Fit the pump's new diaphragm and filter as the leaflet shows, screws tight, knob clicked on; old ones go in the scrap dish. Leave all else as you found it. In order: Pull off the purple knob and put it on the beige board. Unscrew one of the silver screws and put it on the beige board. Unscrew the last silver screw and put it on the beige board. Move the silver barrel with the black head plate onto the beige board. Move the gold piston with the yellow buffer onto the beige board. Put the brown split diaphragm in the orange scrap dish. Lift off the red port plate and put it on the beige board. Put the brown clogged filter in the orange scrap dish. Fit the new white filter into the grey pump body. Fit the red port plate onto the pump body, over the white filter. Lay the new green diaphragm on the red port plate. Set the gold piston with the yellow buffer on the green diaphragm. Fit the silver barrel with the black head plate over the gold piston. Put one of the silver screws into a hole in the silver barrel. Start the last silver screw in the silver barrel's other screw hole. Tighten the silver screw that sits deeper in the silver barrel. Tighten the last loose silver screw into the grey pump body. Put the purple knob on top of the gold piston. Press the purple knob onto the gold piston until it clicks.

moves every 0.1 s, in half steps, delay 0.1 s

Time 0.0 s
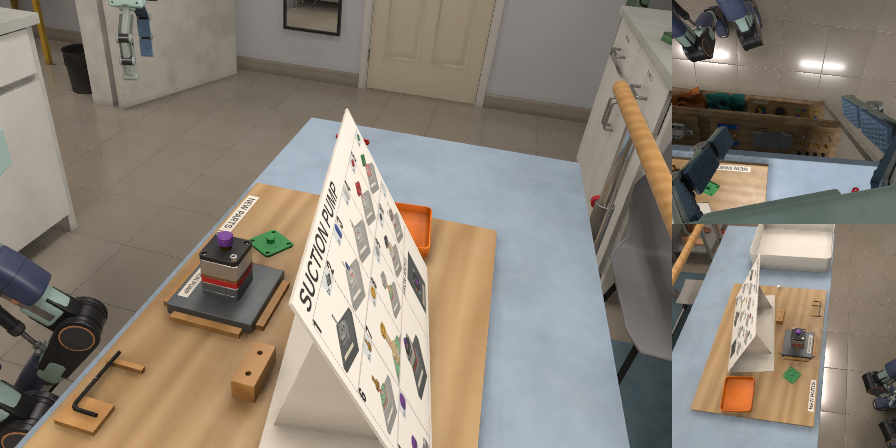C533 R409593522500600499491501600138e347493468

hold
B503499495
B510497482
B519493466
B528490450
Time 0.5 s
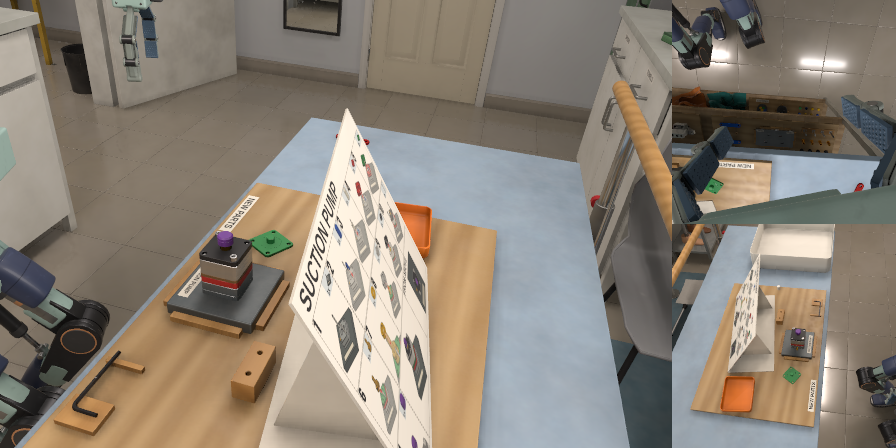C533 R414593519501600499495501600138e349493467

B534487440
B537486435
B537486434
B534487438
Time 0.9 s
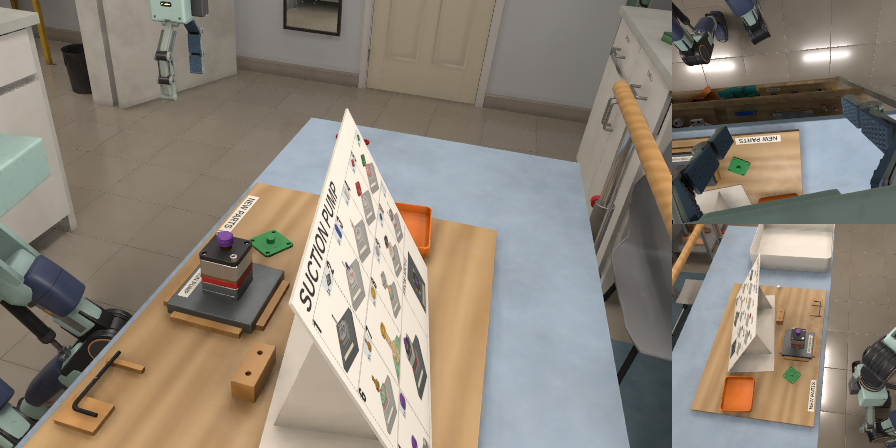C533 R439593496500600499513501599138e364493459

B528490449
B520493463
B510496481
hold
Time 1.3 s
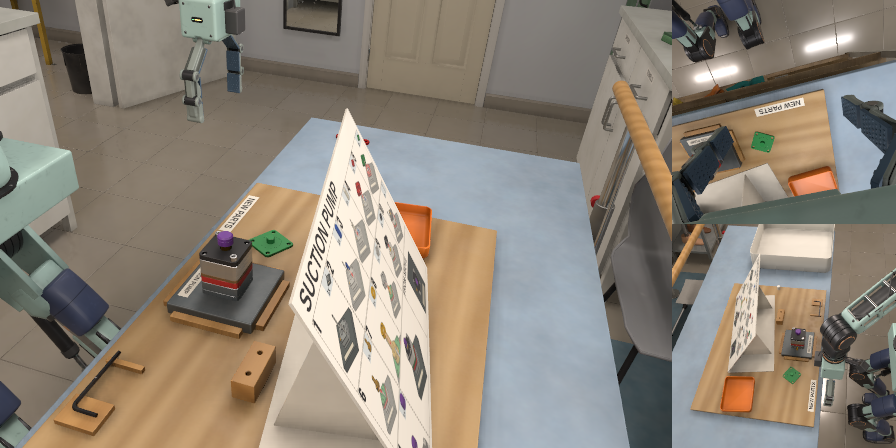C533 R455594477500600499527501596138e377494449

hold
hold
hold
hold
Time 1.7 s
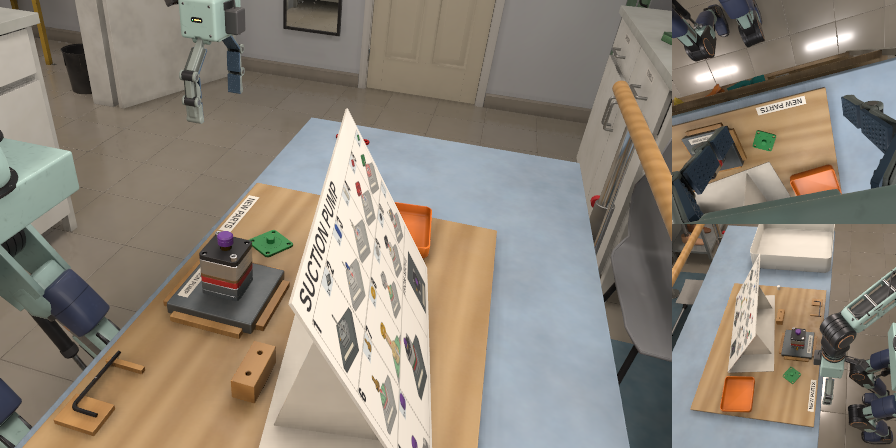C533 R455593477500600499527501596138e377493448

R513484485500510500500
R528468466501522498500
R542452446504532498500
R550444435504538498500
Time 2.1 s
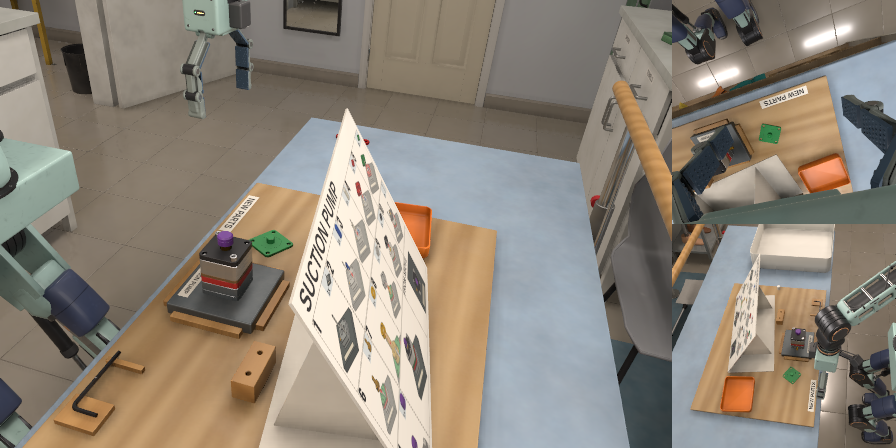C533 R459589472501600500537500593138e378493447

R555438431504542498500
R557438432502542497500
R555438431502542497500
R555440431501542498500
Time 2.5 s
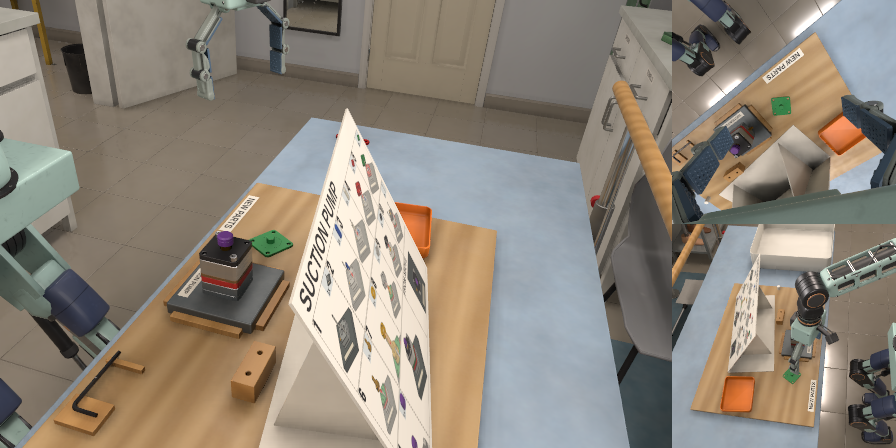C533 R470575457503600502564496577138e381494445

R559446426502544497500
R562456424502546497500
R564468418502546497500
R567480417502546497500
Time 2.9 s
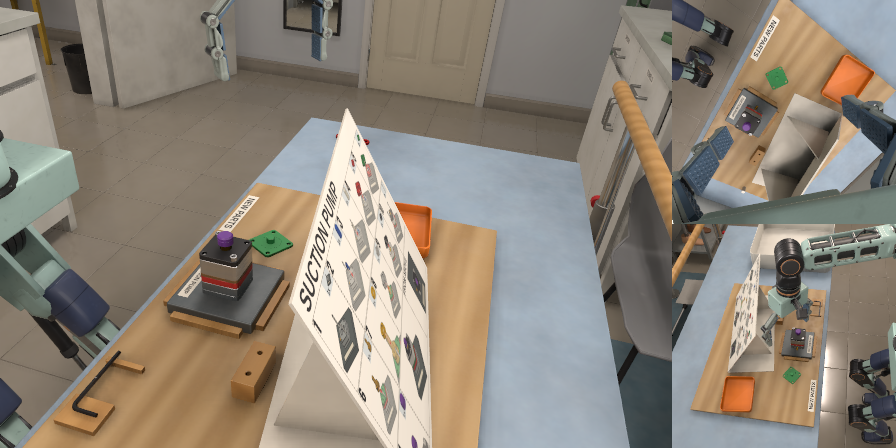C533 R483564440506600503586494550138e390497444

R568494416502546497500
R568506416502544497500
R568516416503542495500
R566520415503542495500
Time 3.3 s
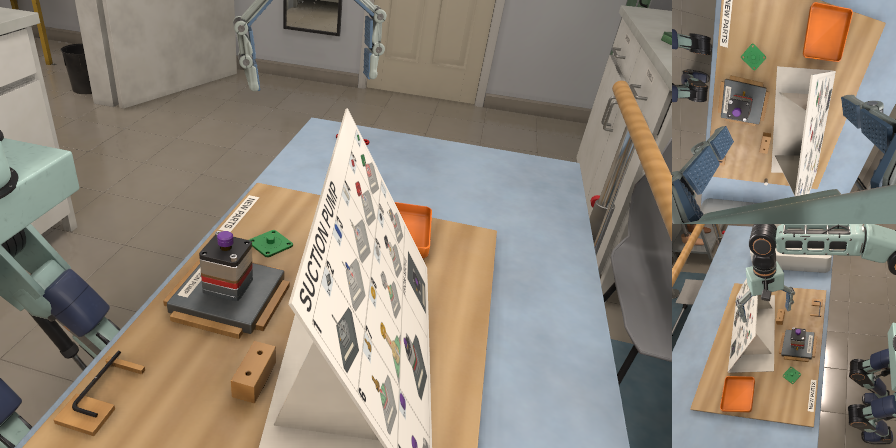C533 R498563422508600502598492518138e405503439

R564522418502542497500
R561522423502538497500
R551518438502530497500
R535512456501522496500
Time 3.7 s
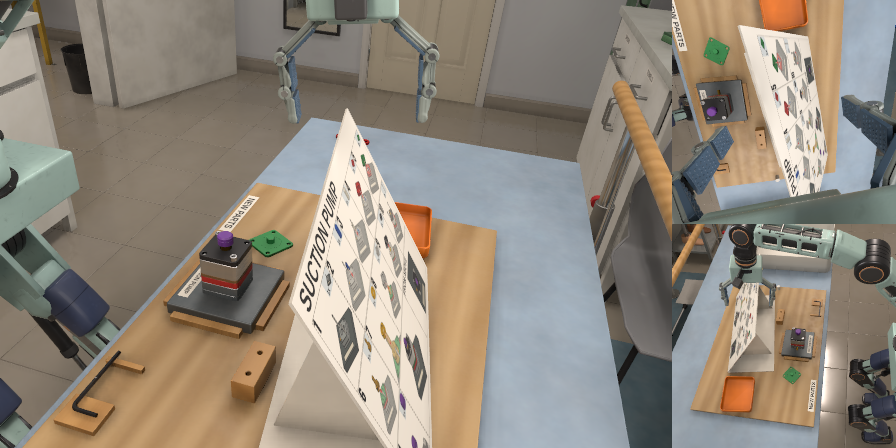C533 R511568405511599502599490488138e421515431

R518504478499512497500
hold
R500500500
hold
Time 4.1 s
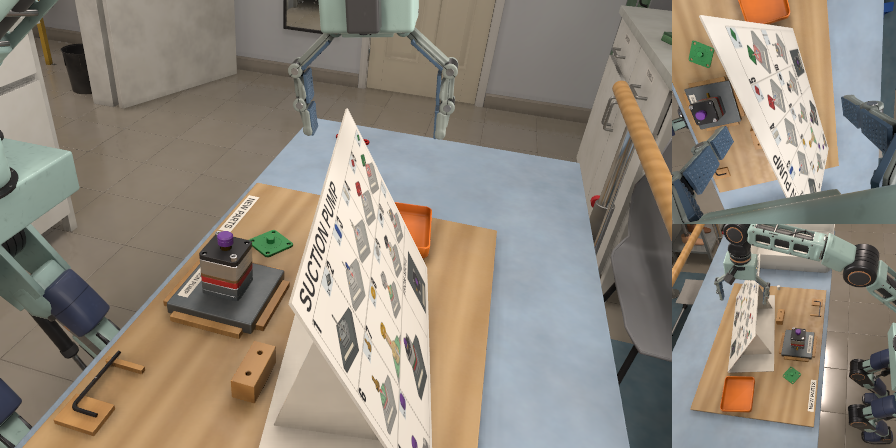C533 R515569401512599501597489480138e426522428

R496498502500498500500
R479492505500488500500
R457484509497476501500
R429472514496464502500
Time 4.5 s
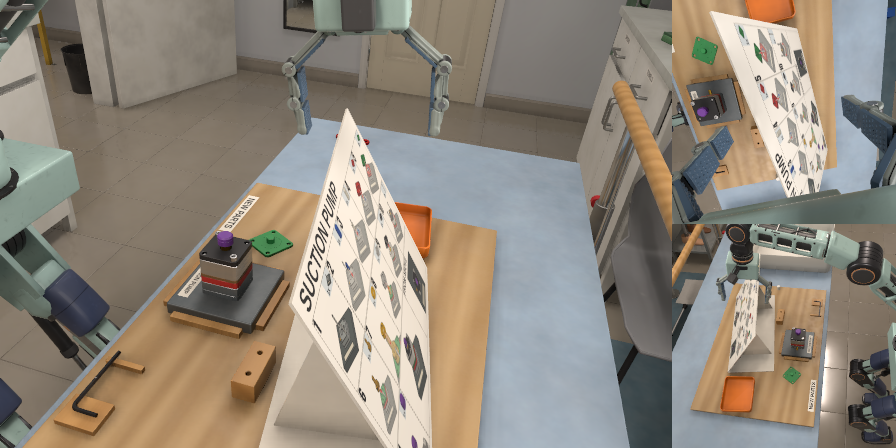C533 R512568401512599502598489487138e424519428

R413466517496456502500
R404464519496452502500
R403468520497450505500
R401484519497442505500
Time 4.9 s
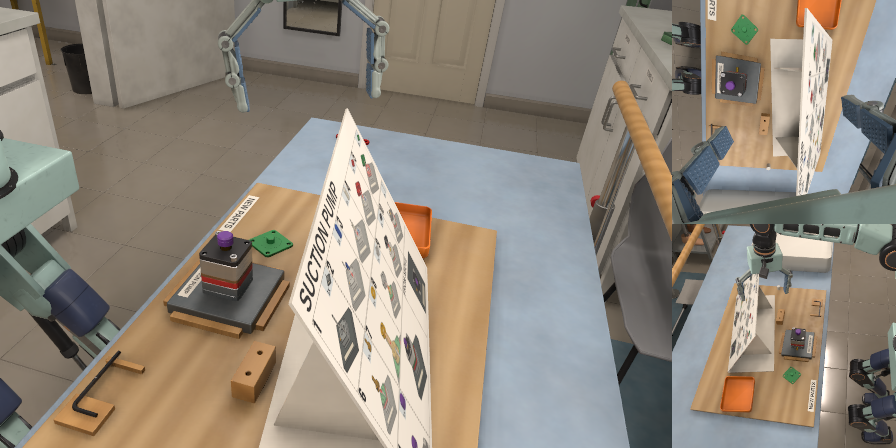C533 R493561405510599502597490520138e406505433

R404504516495434507500
R418536516495428507500
R439568514495428507500
R461592507495436507500
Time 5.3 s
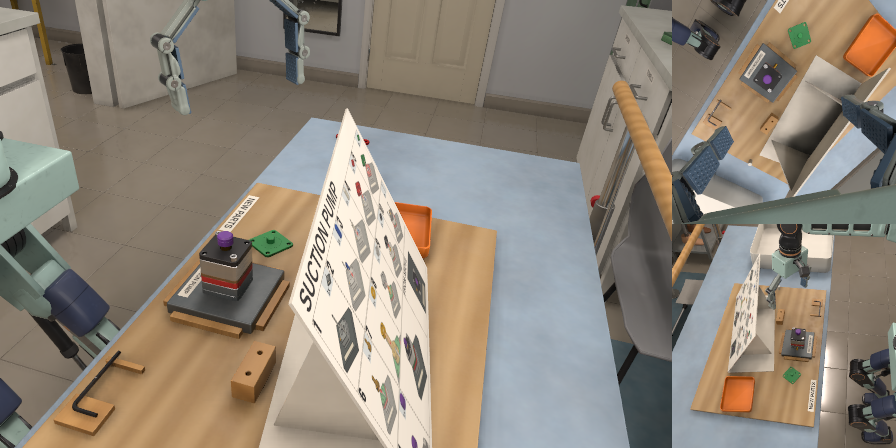C533 R474565409505600503575494565138e389496436

R482600502495444504500
R492600502497450505500
R494594501498456503500
R496574499497464501500
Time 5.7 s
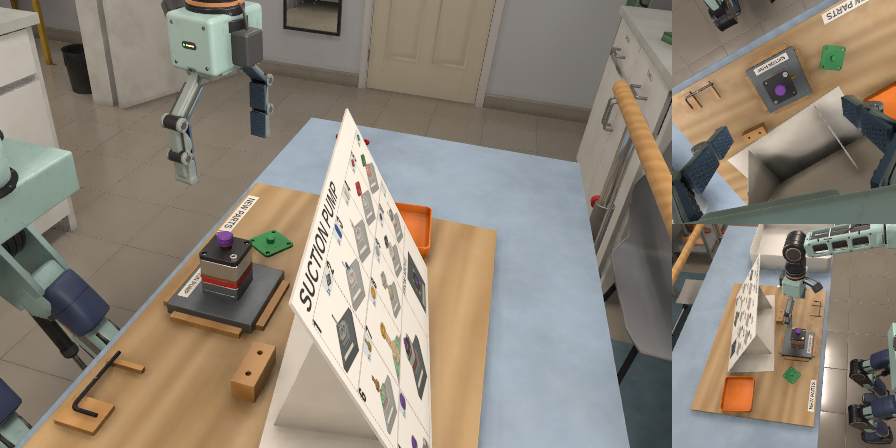C533 R470586409501600501542499591138e387496436

R496550499497476501500
R497524501499488502500
hold
hold
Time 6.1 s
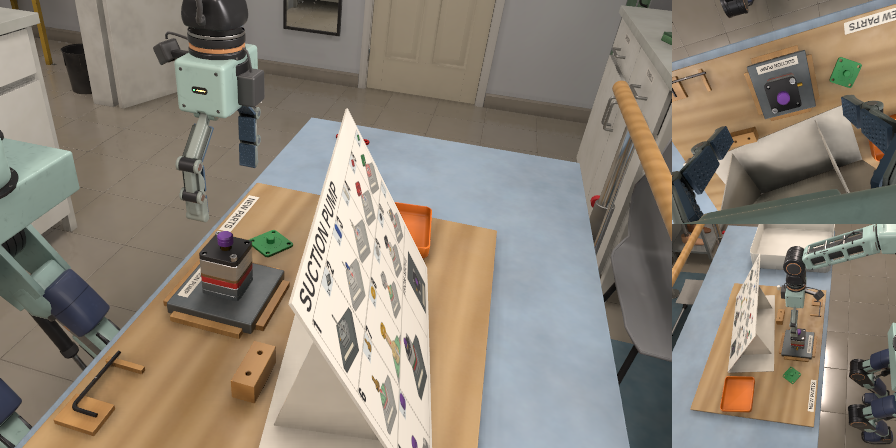C533 R469596409499600500527500596138e390497435

hold
hold
hold
R497522501500500500460
R494546501500500500460
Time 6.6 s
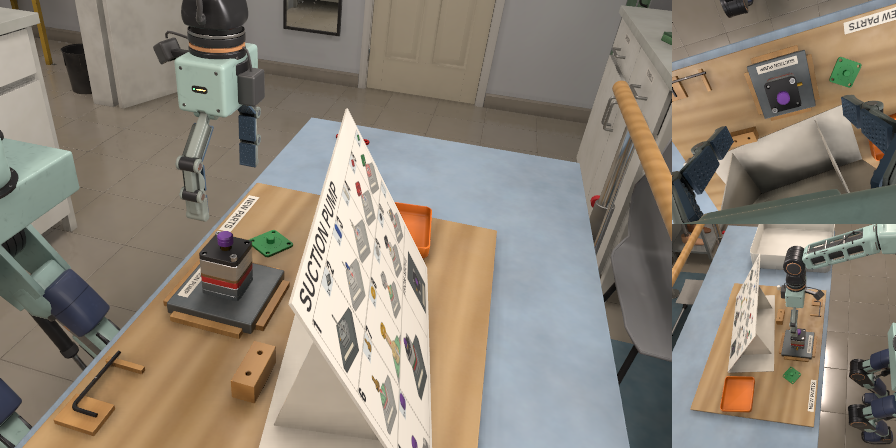C533 R469596409500600500527500596138e390497435

R493562503500500500460
R496562502498500499460
R497550501500500500460
R499534502500500500460
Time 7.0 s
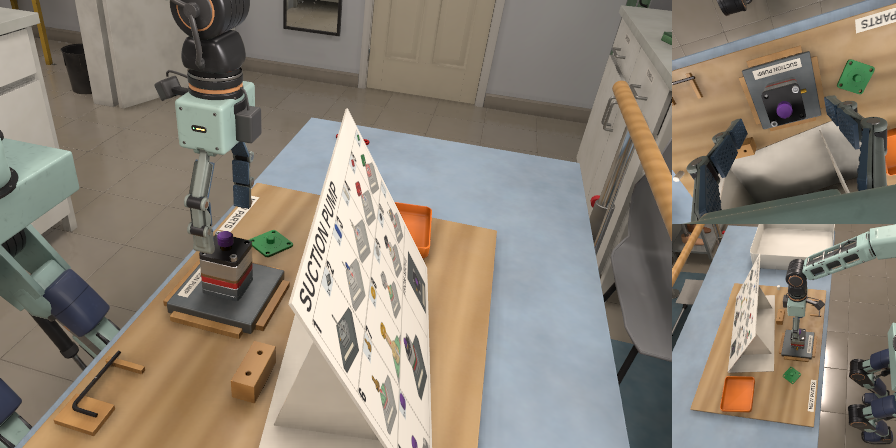C533 R468609410500600500527500596099e393498434

R498516499500500500460
R500504500500500500460
R500500500501500498471
hold
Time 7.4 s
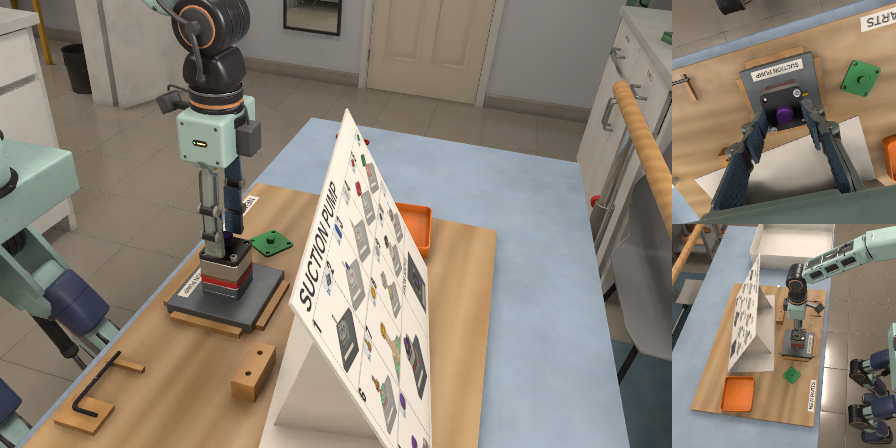C533 R468612410499600500527500596041e395499433

hold
R500498500500500500476
hold
hold
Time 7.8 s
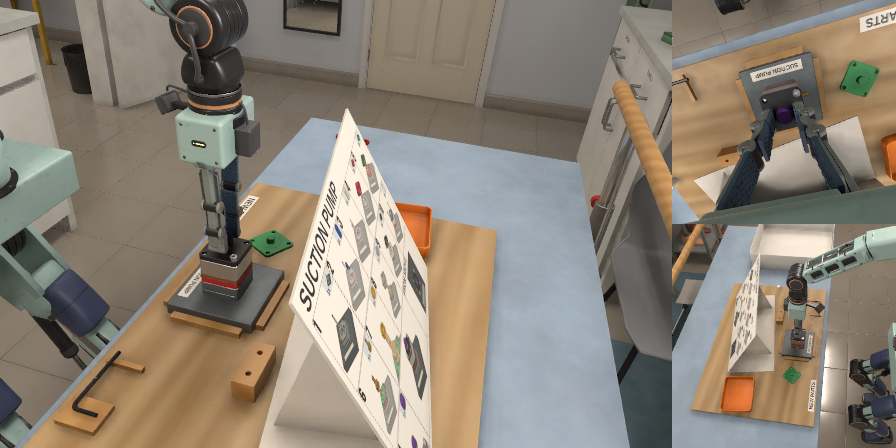C533 R468612410500600501527499596023e395499433

hold
hold
hold
hold
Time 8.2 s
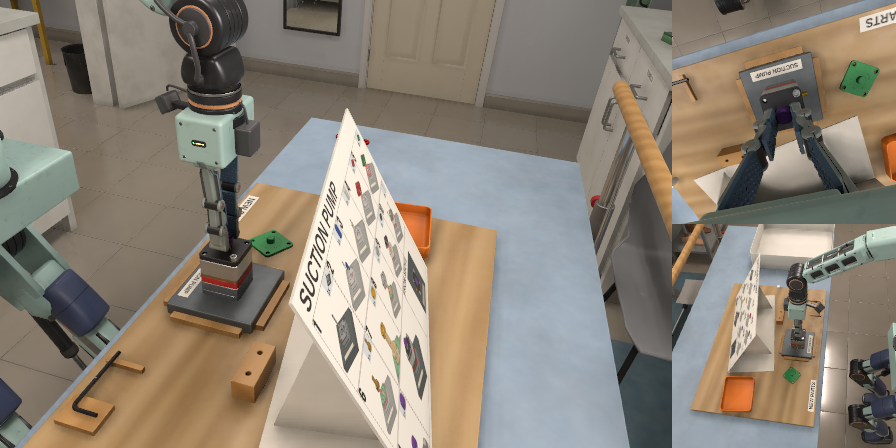C533 R468612410500600501527499596021e395499433

R500492500
R500484500
R500474500
R499472504
R495472525
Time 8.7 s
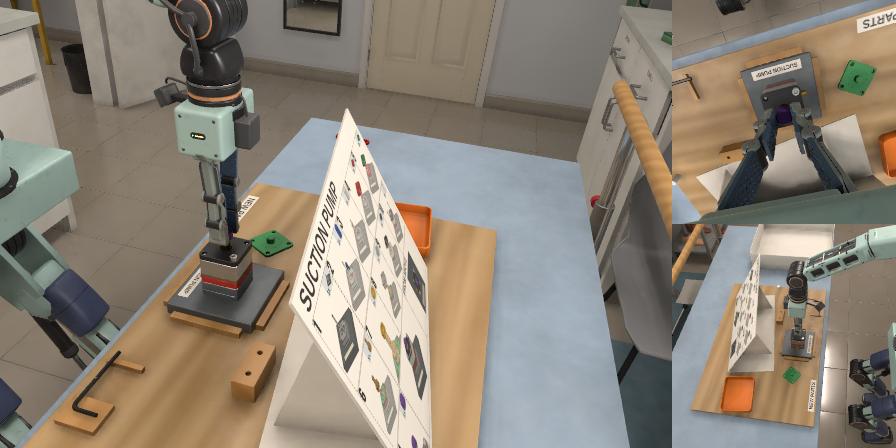C533 R468609410500600501527499596021e393498434

R491474552
R485492577
R482514590499500502500
R482544585
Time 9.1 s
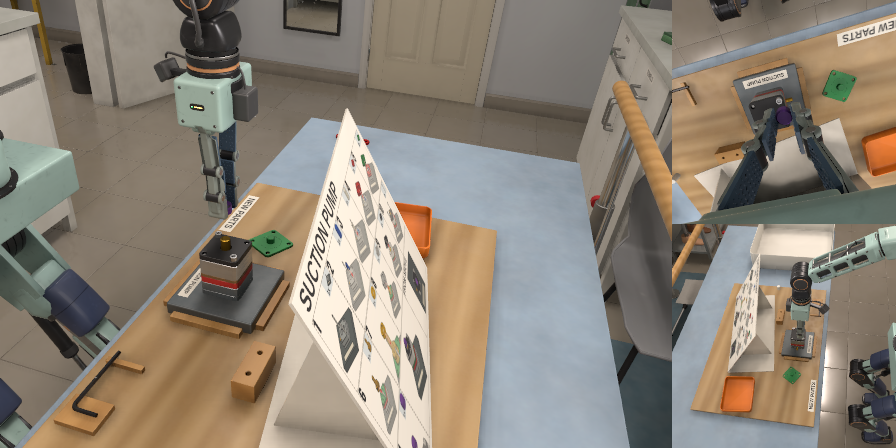C533 R466604420500600500527500596021e388496437

R484566576
R486580566
R487582557
R491586540
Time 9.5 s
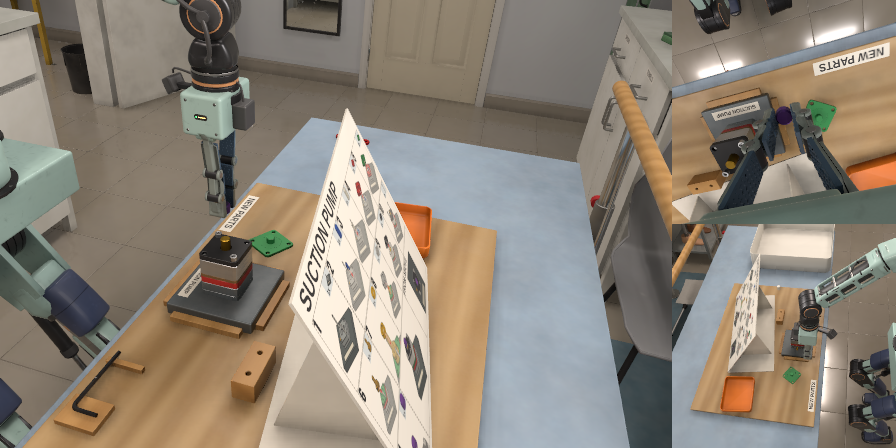C533 R462617437500600500527501596021e391497441

R496582524
R499566509
R499544502
R498520499
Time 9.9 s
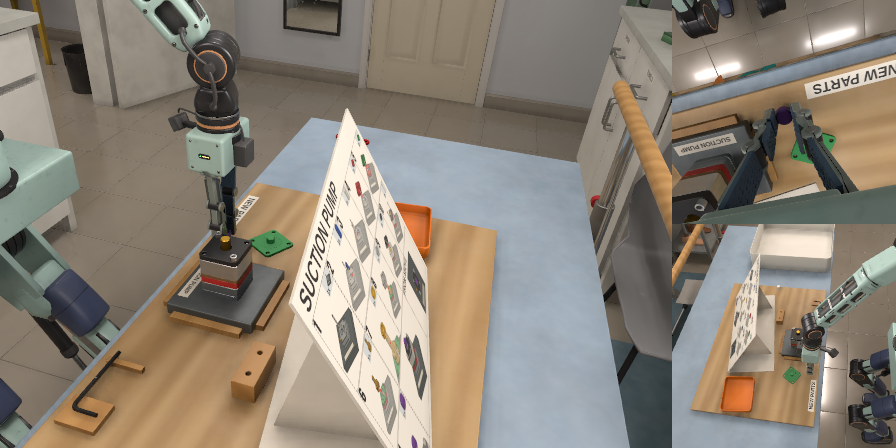C533 R461634443499600500527500596021e401501442

hold
hold
R498506499500500500511
hold
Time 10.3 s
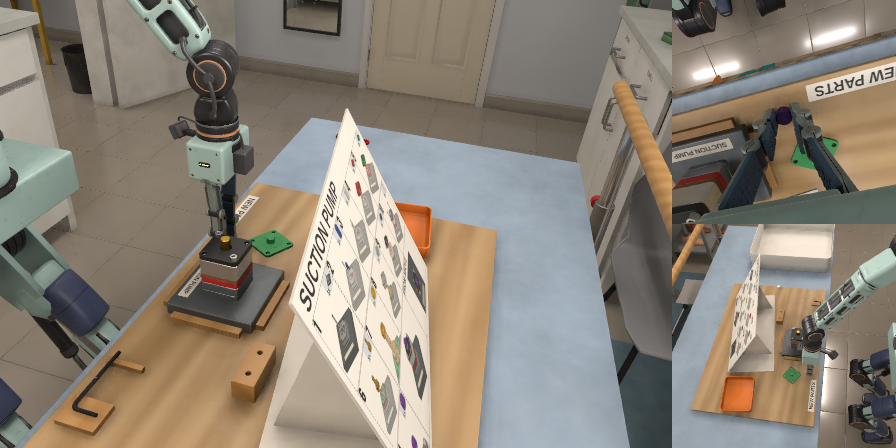C533 R461636443500600500527500596021e402502442

hold
hold
hold
hold
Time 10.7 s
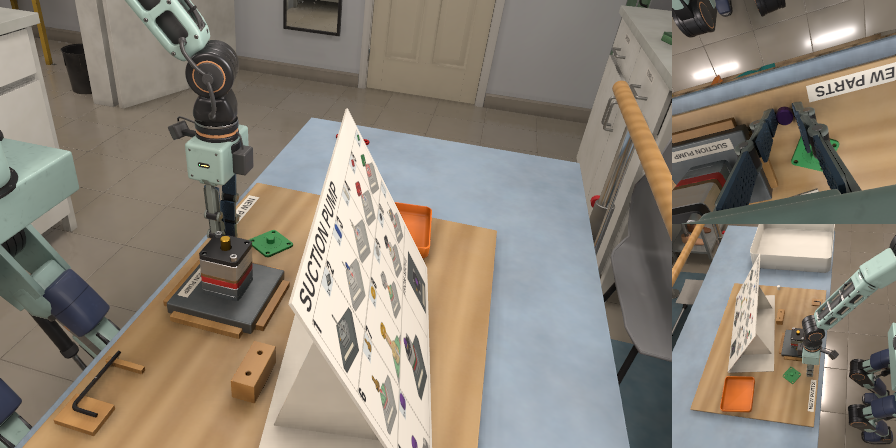C533 R461636443500600500527500596031e402502442

R500496500
R500478500
R503454495500514500500
R505436482500538500500
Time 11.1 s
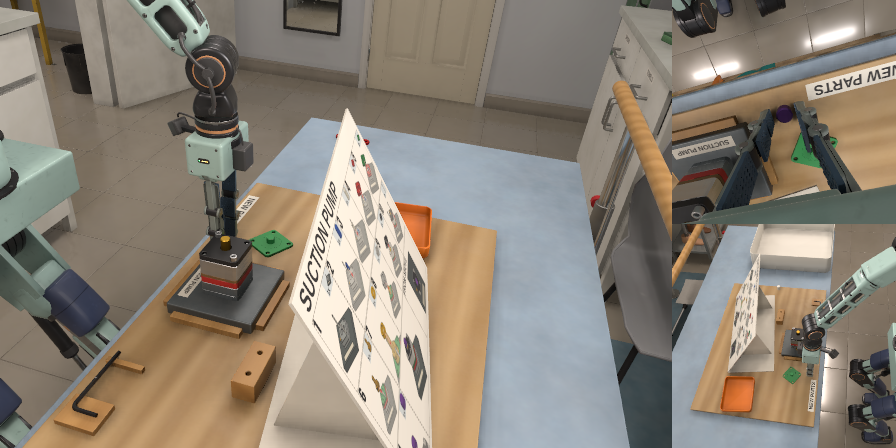C533 R461633443500600500528500596032e400501442

R508434467500564500500
R512440455502590501500
R514448449502604501500
R515450447501606503500
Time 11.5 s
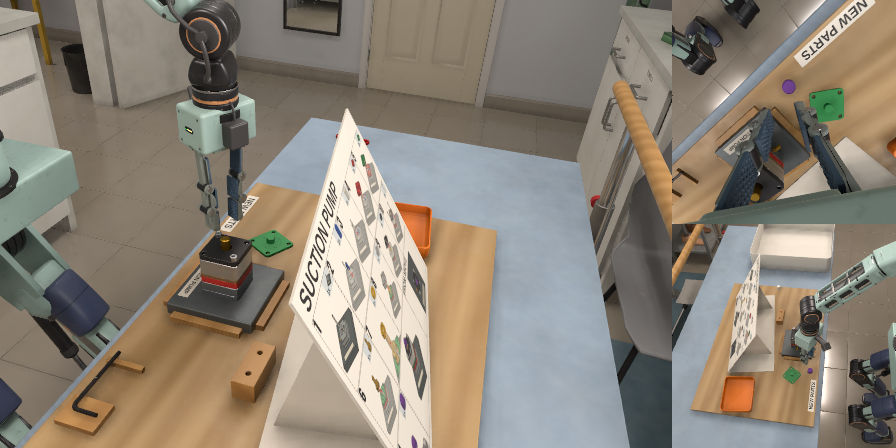C533 R463619435500600501574499567032e393498442

R514450449499606502500
R515450447499608502500
R515462447500608500500
R515482447500608500500
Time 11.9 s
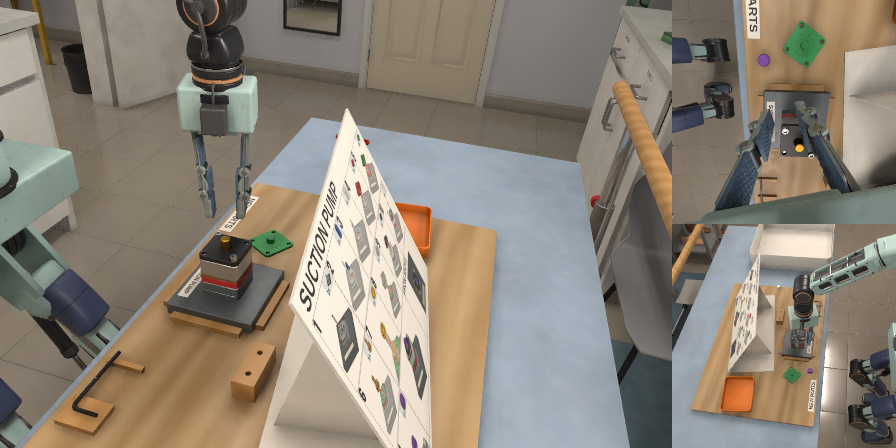C533 R466608424500600500600500492032e391497442

R514496449500606500500
R514500449499606502500
R514502449501606503500
R514502449500606500500
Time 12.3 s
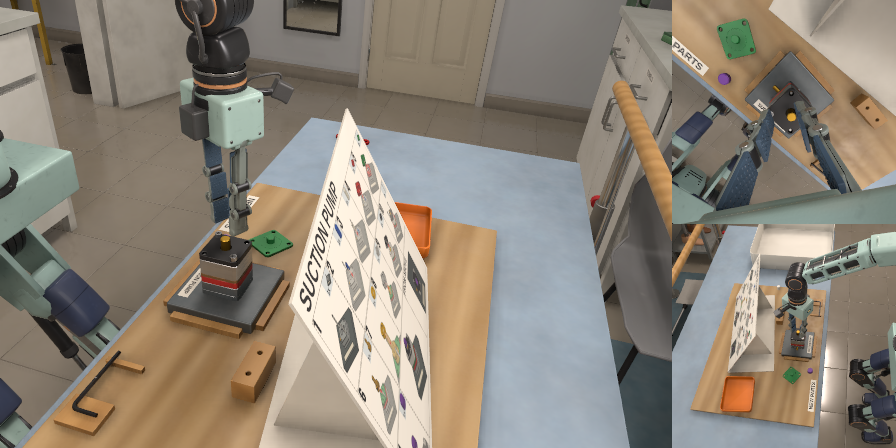C533 R469607412500600500563500422032e395498441

R512502455500592500500
R508500467500568500500
R506502480498542499500
hold
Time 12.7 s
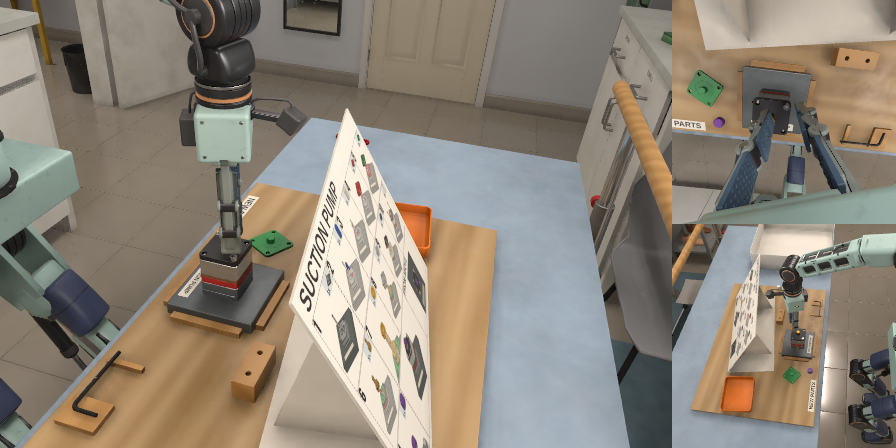C533 R471607404500600500506500400032e401501441

hold
R500500500500500500500
hold
R500502500500500500482
R500508500
R498514499
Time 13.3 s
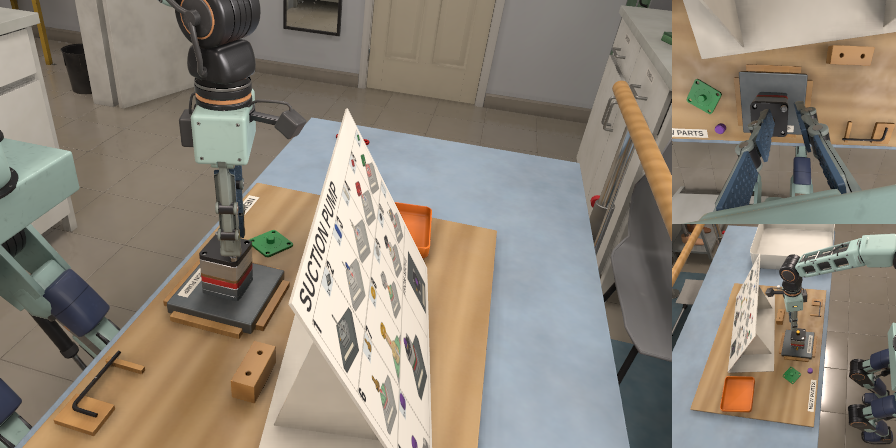C533 R472608403500600500503500400032e401501441

R498516499
R500520500
R500524500
R498522499
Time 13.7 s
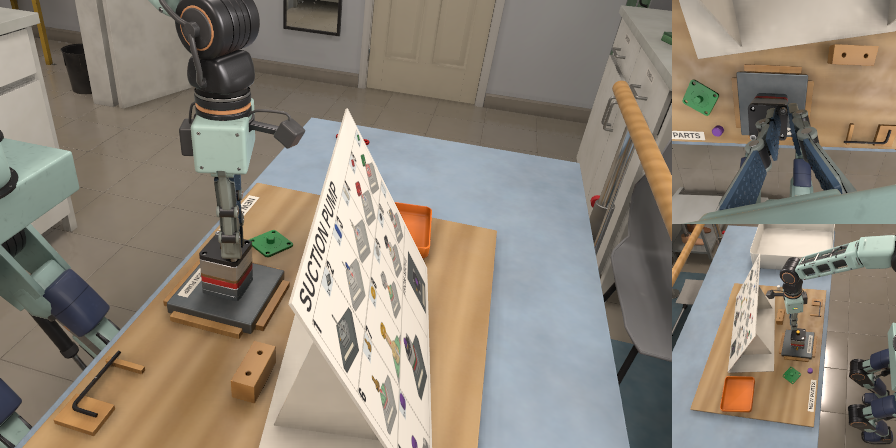C533 R472611403501600500503500400014e402502441

hold
hold
hold
hold
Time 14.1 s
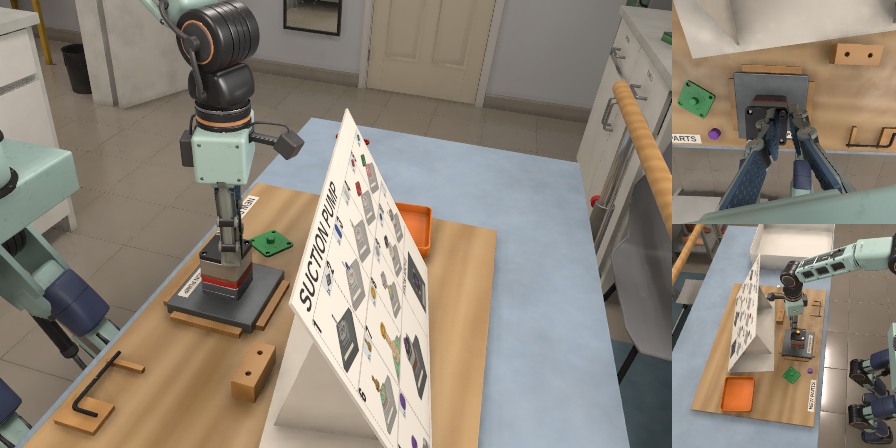C533 R471614403500600500503500400014e403503441

R500500500500500500486
hold
hold
hold
hold
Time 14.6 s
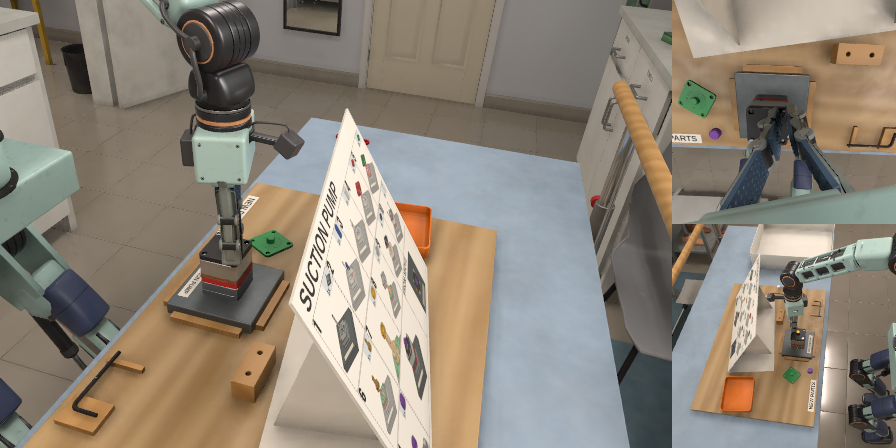C533 R471614403500600500503500400009e403503441

hold
R501500498500498500500
R501500498500486500500
R501500498500466500500
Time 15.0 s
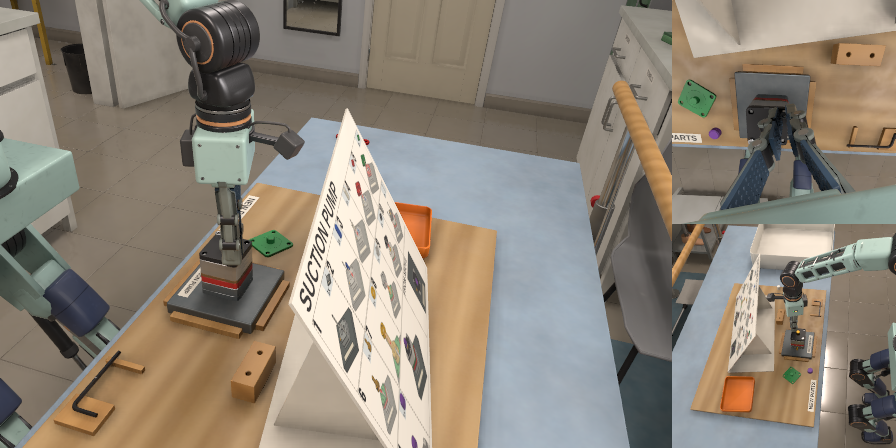C533 R471614403500600500507500400008e404503441

R501500498498434499500
R501500498498406499500
R501500498498392499500
R501500498500390500500
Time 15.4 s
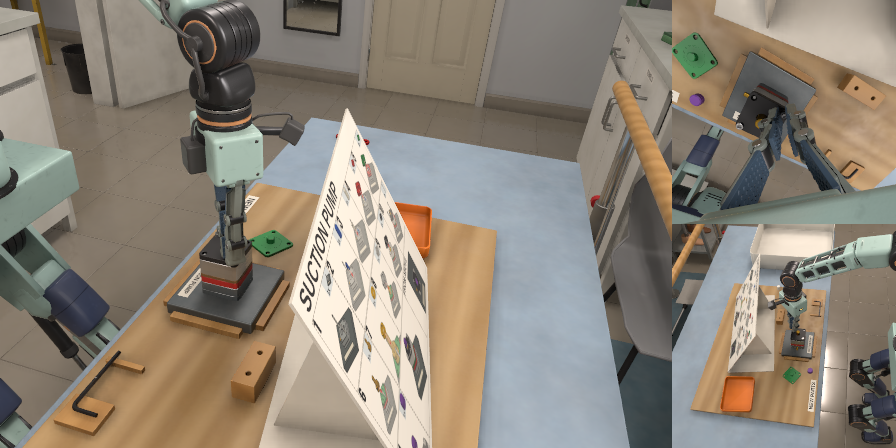C533 R471614403500600500556500417008e403502439

R501500498500388500500
R501500498499390497500
R500500500499390497500
R500500500500390500500
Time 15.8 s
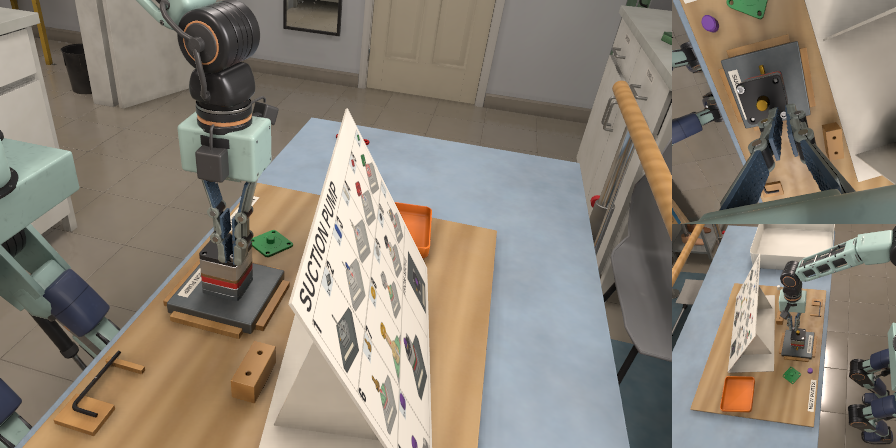C533 R471614403501600500599499486008e401502435

R500500500500390500500
R500500500500390500500
R498500499498390499500
R498500499498390499500
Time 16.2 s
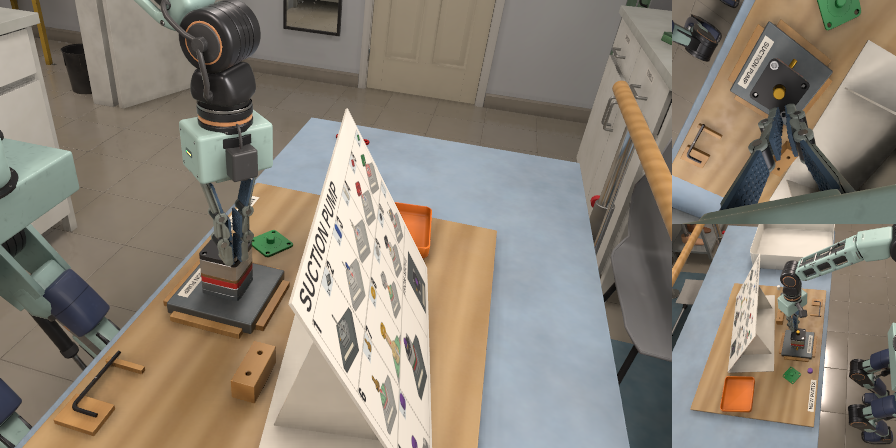C533 R472614403500600500576500565008e400502431

R498500499500390500500
R498500499500390500500
R498500499500390500500
R498500499500388500500
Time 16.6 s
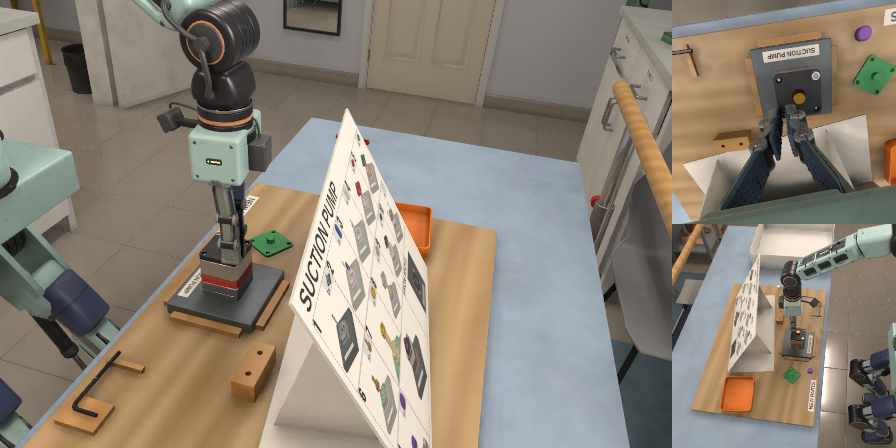C533 R472614403500600500504500600008e399502428

R498500499500390500500
R498500499498390499500
R498500499498392499500
R497500498498390499500
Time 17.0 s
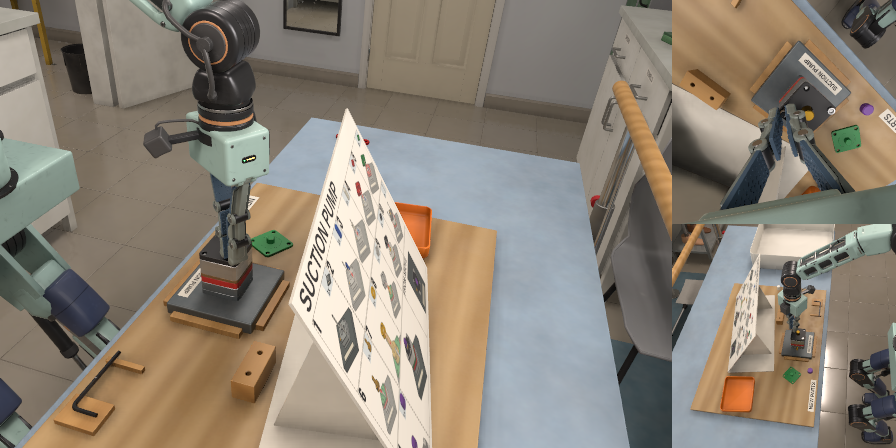C533 R472614403500600500429500570008e397502424

R498500499500388500500
R499500497500390500500
R499500497500390500500
R499500497499390497500
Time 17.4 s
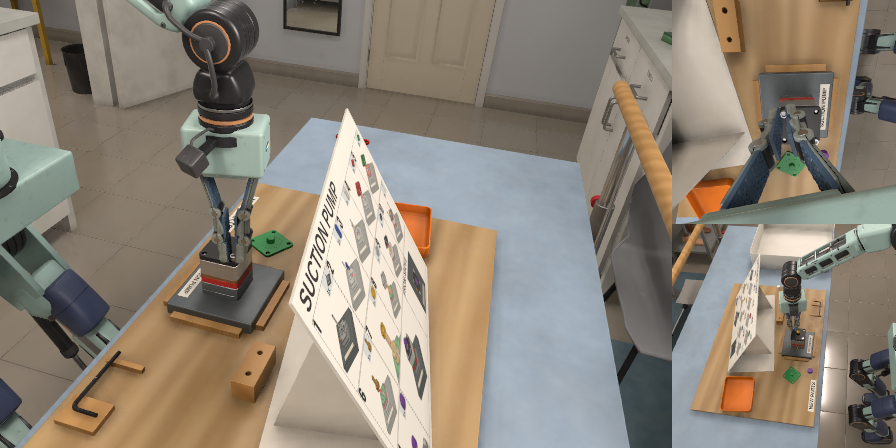C533 R472614403500600500400500494008e396502420

R499500497499390497500
R499500497498398499500
R499500497500436500500
R499500497500476500500
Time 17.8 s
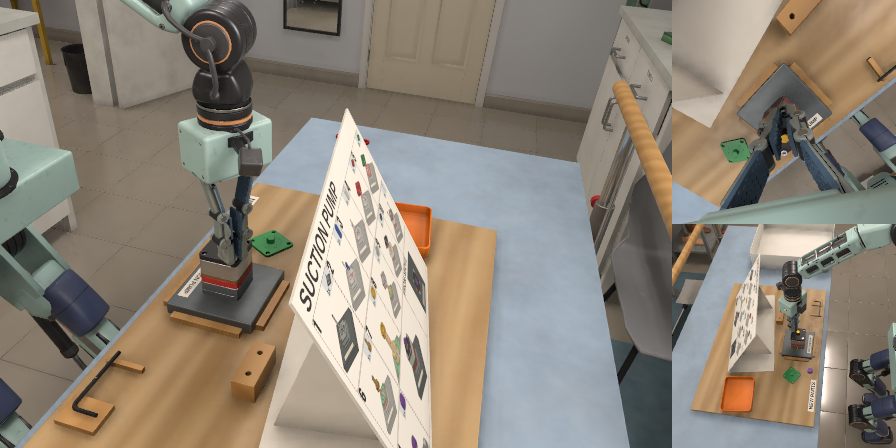C533 R471614403500600500432500426008e395503416

hold
hold
R501500498500520500510
R501500498500542500506
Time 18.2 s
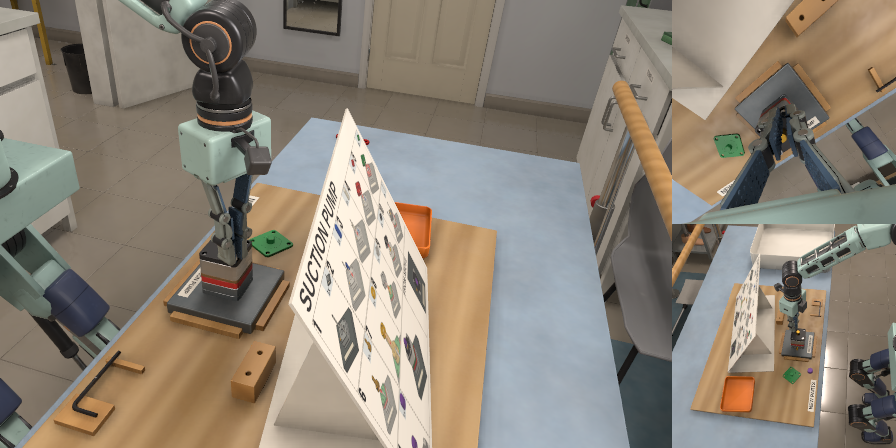C533 R471614403500600500435500424008e395503415

R500500500500576500500
R499500502499604502500
R499500502499618502500
R500500500500618500500
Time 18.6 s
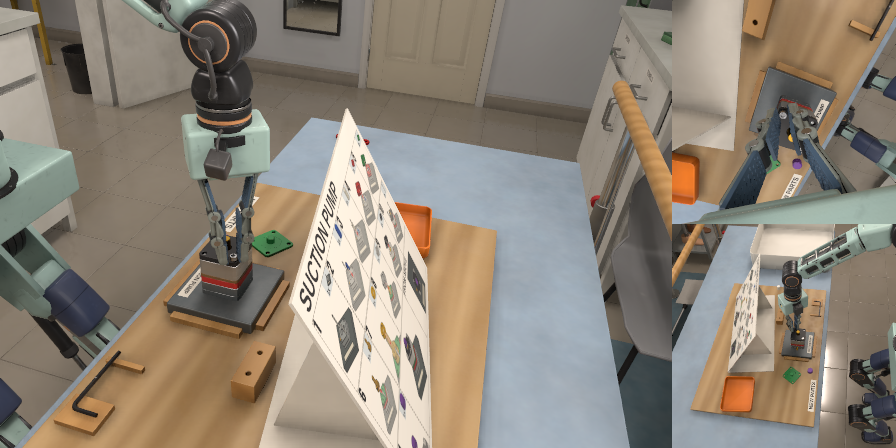C533 R471614403500600500403500477014e395502418

R500500500502618501500
R500500500502620501500
R503500499502620501500
R500500500501620503500
